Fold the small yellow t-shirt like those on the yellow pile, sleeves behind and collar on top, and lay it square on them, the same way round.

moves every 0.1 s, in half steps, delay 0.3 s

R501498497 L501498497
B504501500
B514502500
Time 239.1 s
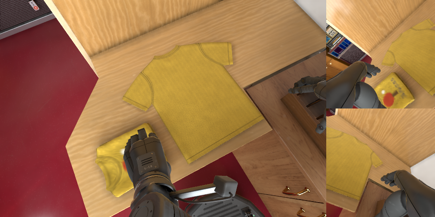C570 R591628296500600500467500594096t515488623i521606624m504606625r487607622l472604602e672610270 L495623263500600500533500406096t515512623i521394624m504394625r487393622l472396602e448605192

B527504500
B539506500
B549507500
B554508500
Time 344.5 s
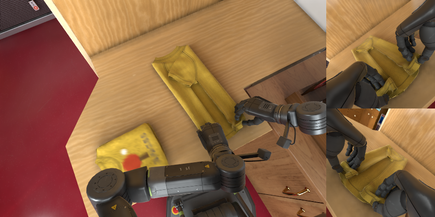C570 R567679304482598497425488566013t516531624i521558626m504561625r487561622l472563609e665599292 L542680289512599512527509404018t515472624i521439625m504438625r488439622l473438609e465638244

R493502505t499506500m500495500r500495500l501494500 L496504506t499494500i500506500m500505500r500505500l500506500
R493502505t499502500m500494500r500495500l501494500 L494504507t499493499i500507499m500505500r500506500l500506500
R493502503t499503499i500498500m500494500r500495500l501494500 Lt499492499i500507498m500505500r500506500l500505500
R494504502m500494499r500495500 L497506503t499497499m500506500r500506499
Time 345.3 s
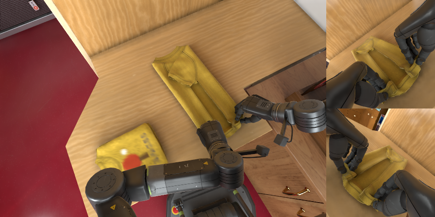C570 R566679306482598497425488566003t515533626i521550625m504551626r487549622l473549610e663599294 L541680291512599513527509404004t516467626i522449626m504448626r488451622l472451610e465638244

Lt503465485i498517492m501508495
hold
Lt503467485
Li498518492
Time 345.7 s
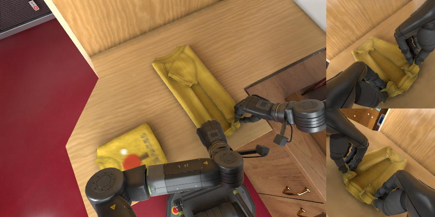C570 R566679306482598497425488566000t515536625i521550626m504551625r487547622l473549609e663600294 L541680291511599513527509404001t516465625i521449626m504449625r488453622l472451610e465638244

hold
Lm501509496
hold
L498504501
R498500501 L498500501
R499496503 L498496501497500499500
R497488503497500499500 L498488501
R497480503 L496480502498498496500
R496470502496502500500 L496470500
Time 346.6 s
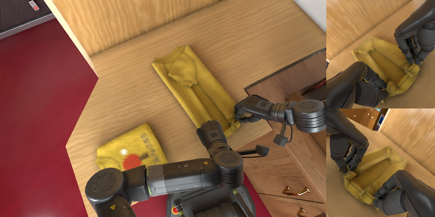C570 R566679306482598497425488566000t515536625i521550626m504552626r487547622l473549609e663600294 L541680291511599513527509404000t516464625i522449626m505450625r488453622l472451610e464638244

R496462502495502498500 L496464500498498496500
R494456502493502499500 L496458500498498494500
R495454504493502499500 L496454502498498494500e494482511
R496454506493502499500 L496454502498496494500e495480513
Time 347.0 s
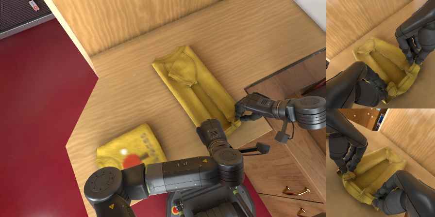C570 R566676307482598495426490566000t515536625i521550626m504552626r487547622l473549609e663597294 L541676291513599511528507404000t516464625i522449626m505450626r488453621l472451610e464637245

R497454503493502499500 L497452503498496494500
R497452503493504499500 L494452502498496494500
R496452502494504500500 L494452502500496494500
R496452502494504500500e501466497 L496452502500496494500
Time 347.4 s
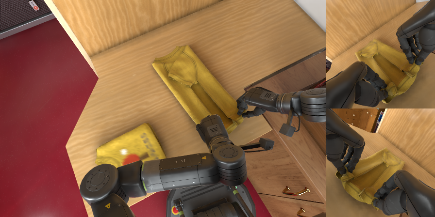C570 R565668307483598491427493568000t515536625i521550626m504552626r487547622l473549609e664591294 L540668292516598510530505405000t516463625i522449626m505450625r488453622l472451610e463634247

R496454502494504500500 L496454502498496494500
R497452503496504500500 L496452502498496494500
R495452504496504500500 L494452502498496494500
R495452504494504500500 L494454502498494494500e499480513
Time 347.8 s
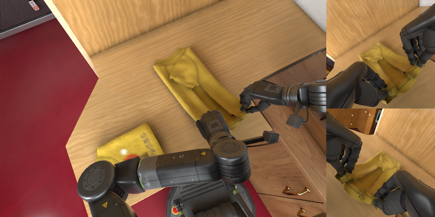C570 R565658308482597487428497570000t515536625i521550626m504552626r487547622l473549609e664584293 L540659292520598510533503406000t516463625i522449626m505450625r488453622l472451610e463631249

R495452504494504500500 L493454503498494494500
R495448504494504500500 L493448505500496494500
R495446504493506499500 L493444505500496494500e495464519
R493444505493506499500 L493444505498494494500e490446524
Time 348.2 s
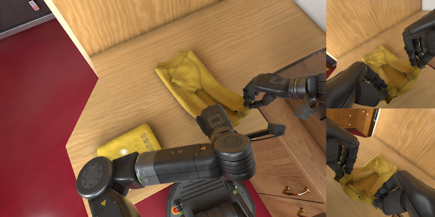C570 R564649309481597483430499572000t515536625i521550626m504552626r487547622l473549609e665579292 L539650293523597508536500407000t516463625i522449626m505450625r488453622l472451610e463628251

R492448508494506500500 L492450508497494493500e487442521
R491462510492504501500 L491462510497494493500e485454511
R488478514491504499500 L488476512497494493500e484470503
R484490520492506497500 L482488519495494493500e485484495
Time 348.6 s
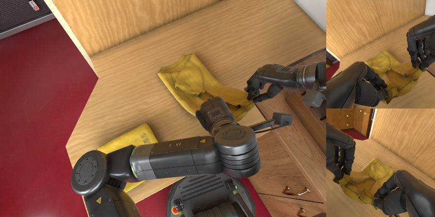C570 R564639310481596480433502574000t515536625i521550626m504552626r487547622l473549609e665574291 L538640294527596508539497408000t516463625i522449626m505450625r488453622l472451610e462621255

R480496526492506497500 L479496526494494492500e485496491
R476498532492506497500e465484521 L476500532495496493500
R475500534493504499500 L475500532495496493500
R478500531495504498500 L476500530496496495500
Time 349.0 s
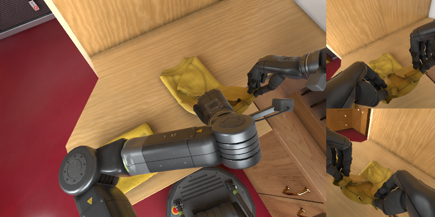C570 R562634313480595475436507576000t515536625i521550626m504552626r487547622l473549609e663571292 L537634297531595507543493410000t516463625i522449626m505450625r488453622l472451610e460614256

R480500526496504500500 L479500526496496495500
R486500519497504499500 L486500519
R490500513 L490500513499498498500
hold
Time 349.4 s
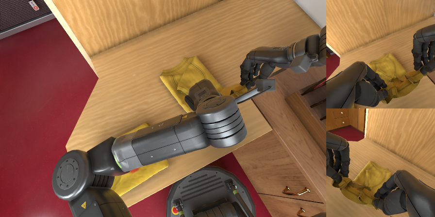C570 R557634320481594471438512578000t515536625i521550626m504552626r487547622l473549609e657569296 L532635304535594504545487412000t516463625i522449626m505450625r488453622l472451610e457614254

R497498499500500500500
hold
hold
hold
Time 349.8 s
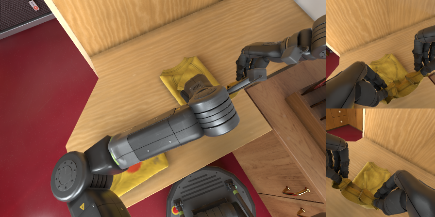C570 R555635323481593470440513579000t515536625i521550626m504552626r487547622l473549609e654569298 L530635307536593503546485412000t516463625i522449626m505450625r488453622l472451610e456614253

R499498498
L498498496
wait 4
R496498502 L496498502
R492498508499500498500 L492500506
R487502514497500497500 L487502514499498498500
R481504521 L481504521497498497500
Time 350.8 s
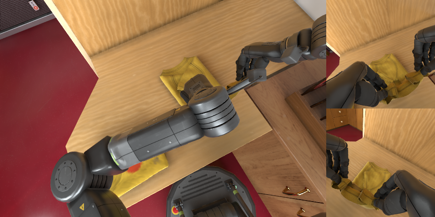C570 R555635323481593469440513579000t515536625i521550626m504552626r487547622l473549609e654569298 L530635307536593504546486412000t516463625i522449626m505450625r488453622l472451610e456614253

R475508528497500497500 L475508528497498497500
R473510533497500497500 L473512533497498497500
R472516538494502496500e453500522 L472514536497498497500
R471518538494502496500e455506521 L470516537497498497500
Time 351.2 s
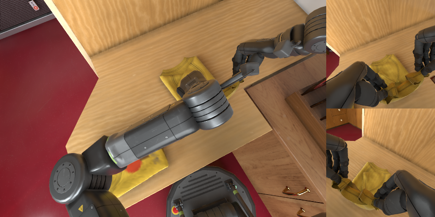C570 R553636327482593468440516578000t515536625i521550626m504552626r487547622l473549609e651569300 L528636311537593503547484413000t516463625i522449626m505450625r488453622l472451610e456614253

R471520538496500495500e455512521 L472518536495498498500
R474522535496500495500e454516519 L474522535494498496500
R474524535496502495500 L475526534494498496500e501502502
R475530534496502495500 L475530534495498498500
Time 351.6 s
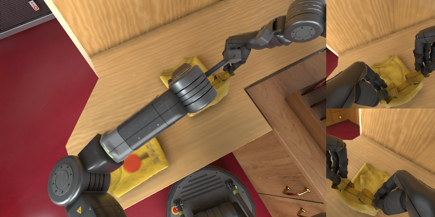C570 R547639334484592464441521578000t515536625i521550626m504551626r487547622l473549609e642570305 L522639318539592500547480414000t516463625i522449626m505450625r488453622l472451610e455615252

R475530532498500494500 L475528534495498498500
R476536532498500494500 L476536532
R478538531496502495500 L478538531495500498500
R480540530496502495500 L478538531495500498500
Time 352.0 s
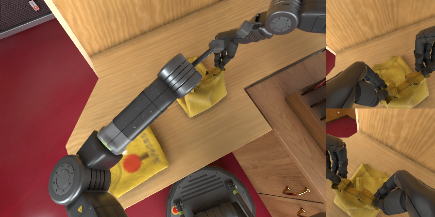C570 R542645342487591461442525577000t515536625i521550626m504551626r487547622l473549609e633573308 L517645326541591496548476416000t516463625i522449626m505450625r488453622l472451610e455615252

R479540528496502495500 L479540528495498498500
R479538528497502497500 L480540526495498498500
R480540526497500497500 L482540525495498498500
R482540525497500497500 L482538525497500497500
